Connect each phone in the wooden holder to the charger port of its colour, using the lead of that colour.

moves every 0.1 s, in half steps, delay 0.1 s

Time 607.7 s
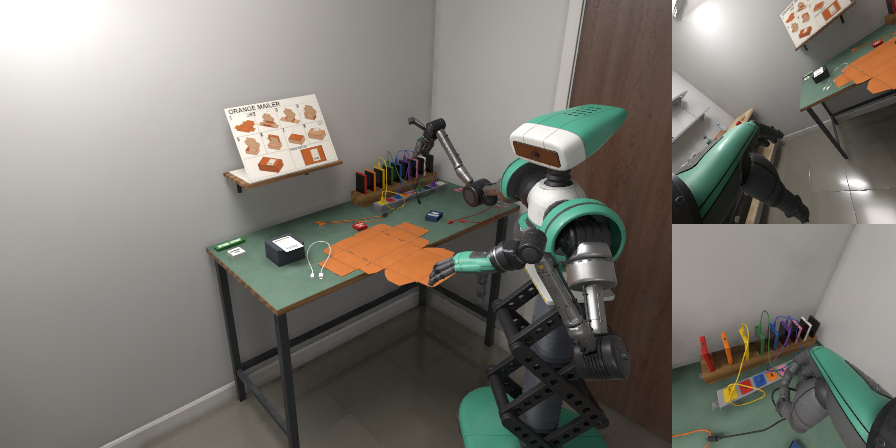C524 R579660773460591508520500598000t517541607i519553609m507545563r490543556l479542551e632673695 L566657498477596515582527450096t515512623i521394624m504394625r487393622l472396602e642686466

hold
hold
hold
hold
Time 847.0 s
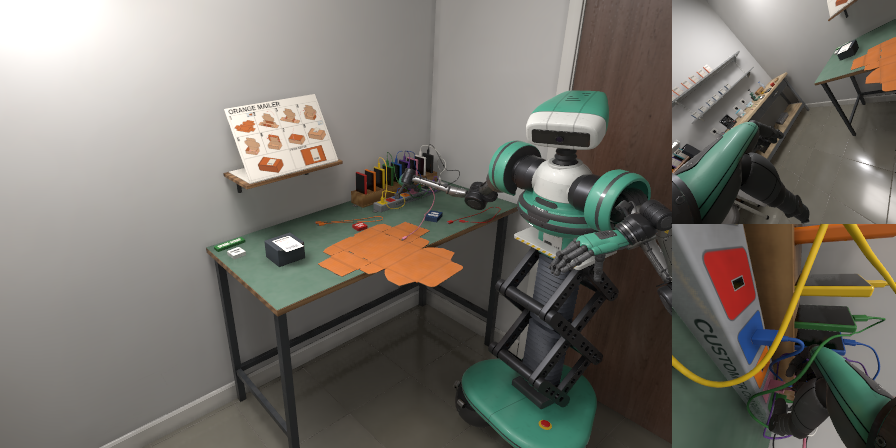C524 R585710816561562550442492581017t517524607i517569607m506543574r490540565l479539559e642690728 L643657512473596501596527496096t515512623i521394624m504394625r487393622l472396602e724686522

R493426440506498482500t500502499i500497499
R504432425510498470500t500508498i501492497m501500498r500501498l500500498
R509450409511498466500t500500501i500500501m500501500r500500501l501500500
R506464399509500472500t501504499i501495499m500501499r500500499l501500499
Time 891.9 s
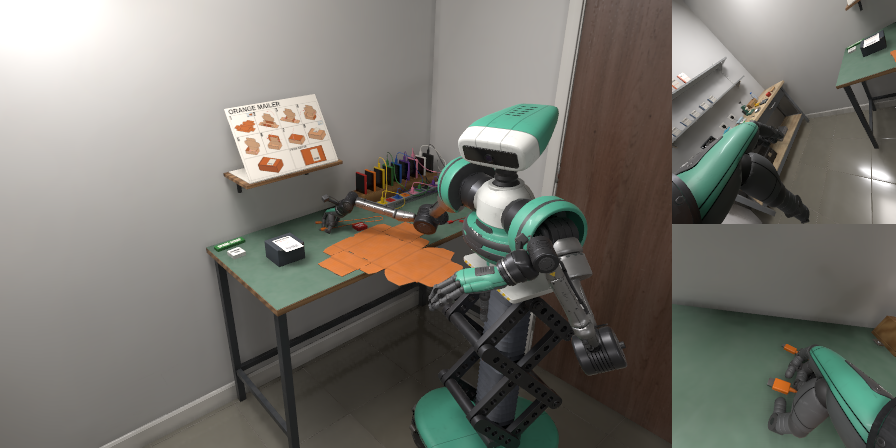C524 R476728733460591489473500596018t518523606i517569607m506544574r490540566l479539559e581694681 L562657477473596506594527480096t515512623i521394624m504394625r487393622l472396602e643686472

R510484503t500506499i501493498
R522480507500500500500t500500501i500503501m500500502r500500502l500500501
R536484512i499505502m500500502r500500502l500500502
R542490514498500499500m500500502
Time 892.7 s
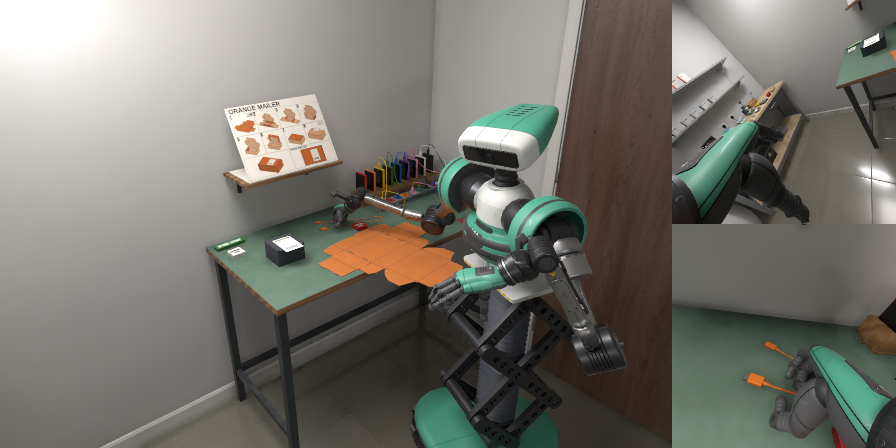C524 R487724736461591489473501596016t517525607i517568608m506544574r490540566l479539559e589696682 L562657477473596506594527480096t515512623i521394624m504394625r487393622l472396602e643686472

R500500500501498498500
hold
R500500500500500500500
R488496496
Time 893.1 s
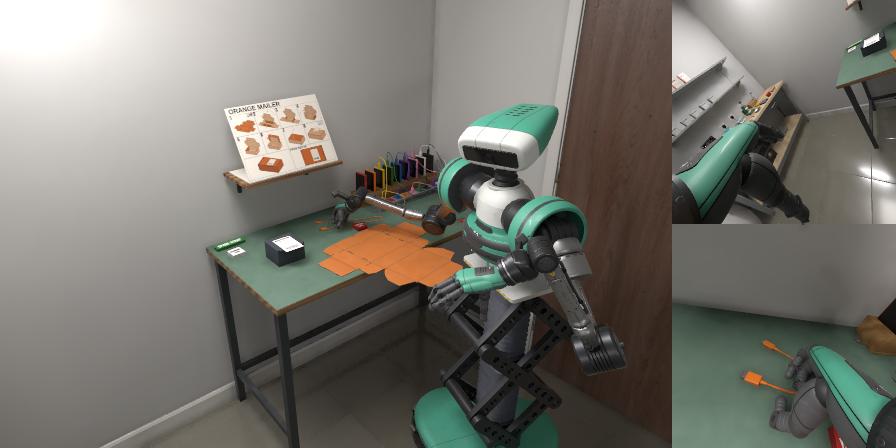C524 R487725736462592489472500596016t517525607i517568608m506544574r490540566l479539559e589696682 L562657477473596506594527480096t515512623i521394624m504394625r487393622l472396602e643686472

R466490489500496500500
R450488487500494500500
R446492485500494500500
R460506487502496501500
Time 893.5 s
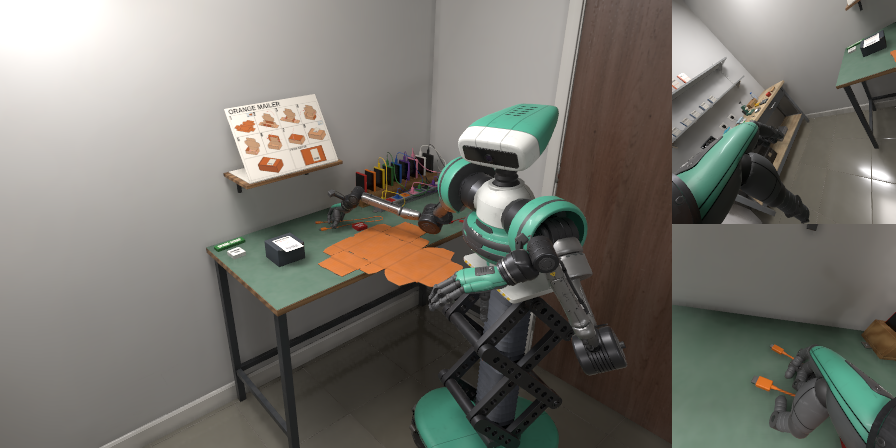C524 R480723734462592487470500595016t517525607i517568608m506544574r490540566l479539559e582693683 L562657477473596506594527480096t515512623i521394624m504394625r487393622l472396602e643686472

R480520493
R496526499
R500520500
R500512500
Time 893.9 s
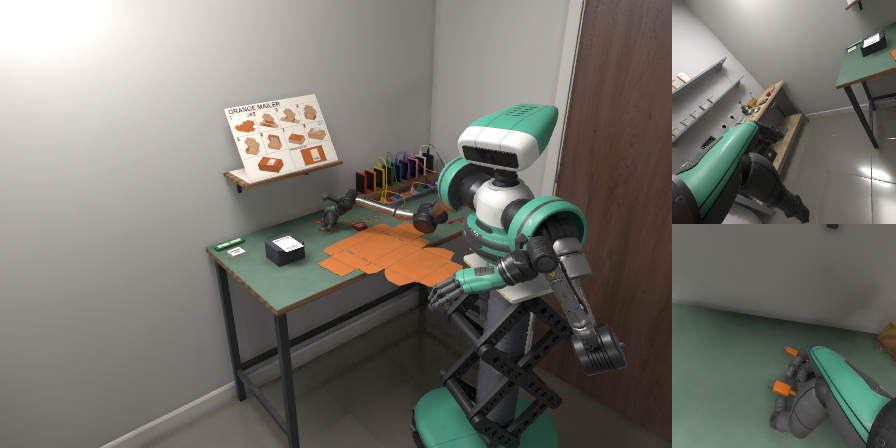C524 R476727733462591487469500595016t517525607i517568608m506544574r490540566l479539559e580694681 L562657477473596506594527480096t515512623i521394624m504394625r487393622l472396602e643686472

R500506500
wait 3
R500504500t500501500i500499500
R500506500t500504499i501496499m500500499r500500499l500500499
Rt500507498i501494498m500500497r500500497l501500497
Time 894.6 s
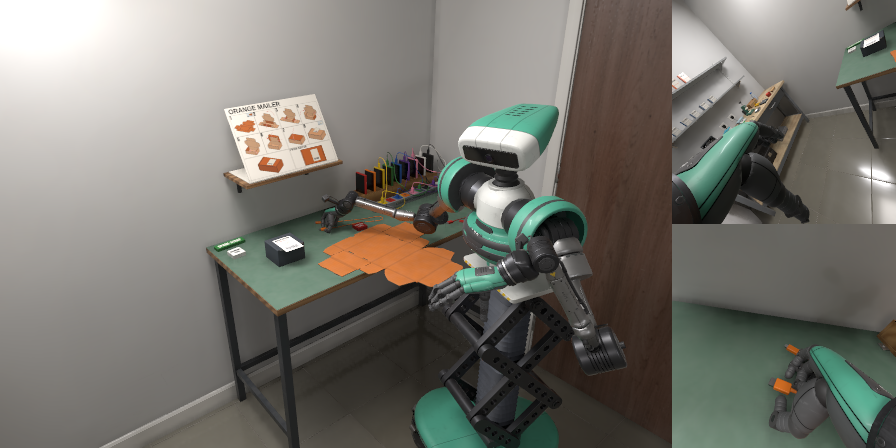C524 R476728733461591487469500595015t517525606i517568608m506544574r490540566l479539559e580694681 L562657477473596506594527480096t515512623i521394624m504394625r487393622l472396602e643686472

Rt500508498i501493498
Rm500500497r500500497l501501497
Rt500505499i500497499m500500497r500500497l501501497
Rt500504500i500497500m500500497
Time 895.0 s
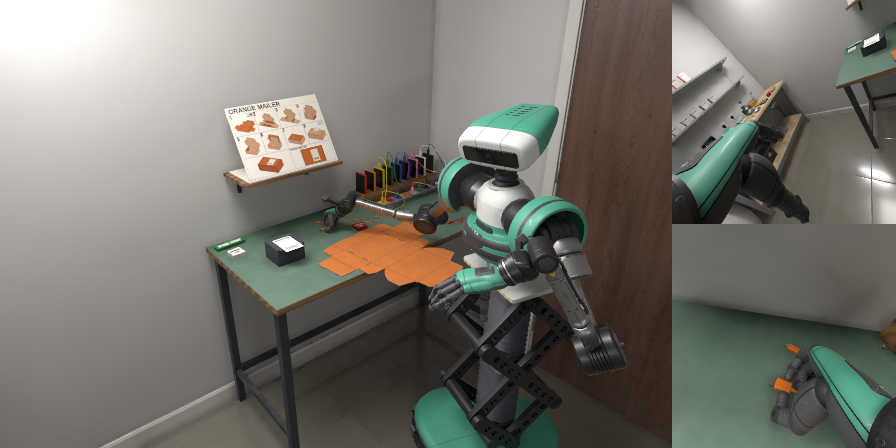C524 R476728733461591487469500595005t518532604i518561606m506544571r490540563l479539556e580694681 L562657477473596506594527480096t515512623i521394624m504394625r487393622l472396602e643686472

Ri500497499m500500497r500500497l500500498
R500500500t500504499i501495499m500500497r500501497l500500498
Rt500505499m500500497l500500498
Ri501494498m500500497r500501497l500501498
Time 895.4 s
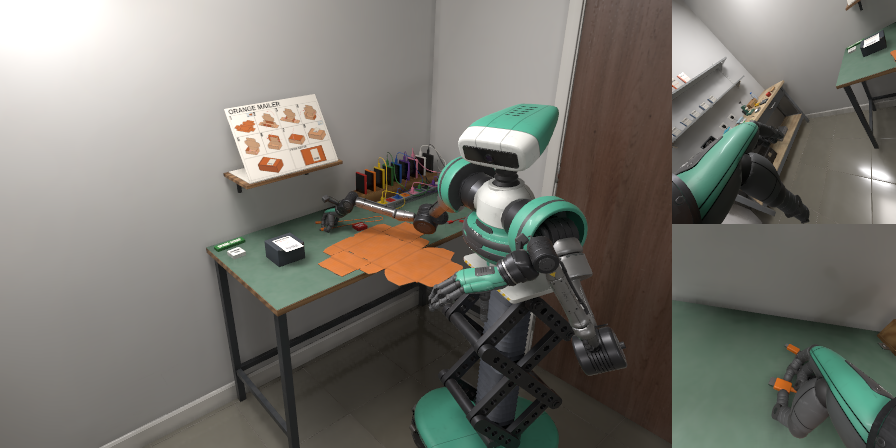C524 R476728733461591488469500595004t518533605i518561606m506544567r490541559l479540553e580694681 L562657477473596506594527480096t515512623i521394624m504394625r487393622l472396602e643686472

Rt500506498m500500497
Ri501494498m500501498r500501498
Rm500501498l500501499
R500504500
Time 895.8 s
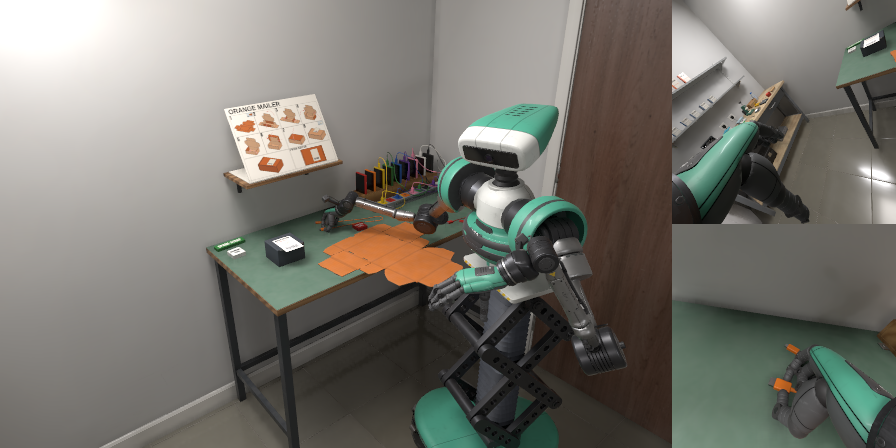C524 R476728733461591488469500595004t518534605i518561607m506545563r490542556l478541551e580694681 L562657477473596506594527480096t515512623i521394624m504394625r487393622l472396602e643686472

R500506500r499501499
hold
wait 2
R499494502
R498484506500502500500
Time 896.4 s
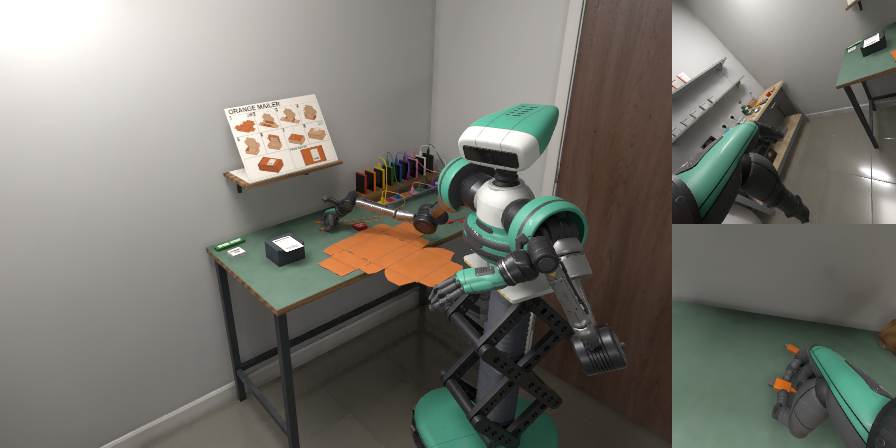C524 R476728733462591488469500595004t518534605i518561607m506545563r490543556l478541551e580694681 L562657477473596506594527480096t515512623i521394624m504394625r487393622l472396602e643686472

R492480521500508500500t501505498
R485486536500514500500t500503499i500497498
R480492547500518500500t500502500i500497499m500500501r500500501l500500501
R479498552500518500500m500500502r500500502l501500502
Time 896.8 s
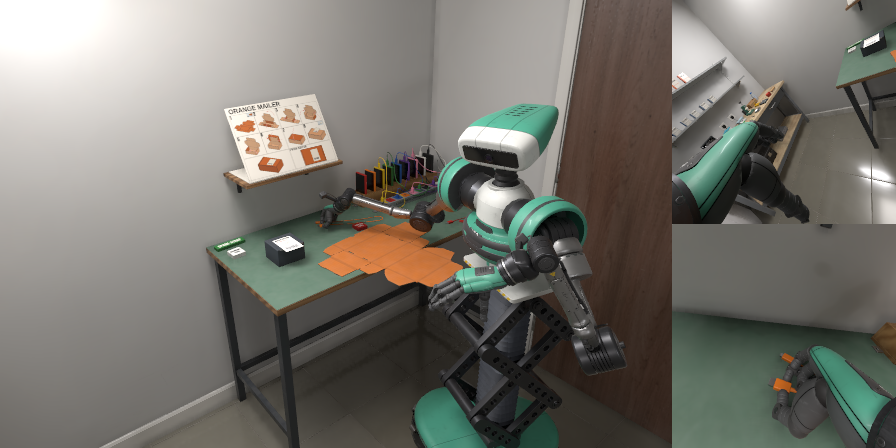C524 R473725740461591491477500597004t518534606i518561607m506545563r490543556l478541551e575690682 L562657477473596506594527480096t515512623i521394624m504394625r487393622l472396602e643686472

R479498552500518500500
R481498548500520500500t501504498i501496498
R486500539500516500500r500500499l500500499
R491502526500510500500t501505497i501495497m500500499
